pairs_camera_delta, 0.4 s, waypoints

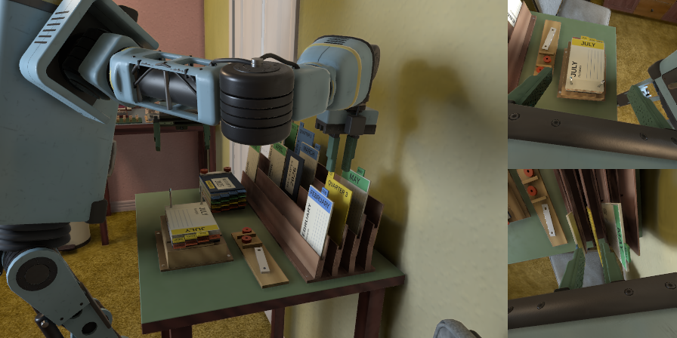R 176 -8 797, -9 93 35, 96 -2 29, 24. L -178 -61 964, 14 86 -49, -98 4 -20, 110. Base. Camera 470, 2 -95 -31

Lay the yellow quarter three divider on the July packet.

R: position x=+4 y=+42 z=+16 rotation rx=-2.2 ry=-0.7 rz=-2.5 | L: position x=+0 y=+0 z=+0 rotation rx=-0.1 ry=-0.1 rz=-0.1 | base forward=+0 left=+0 turn_left=+0.0
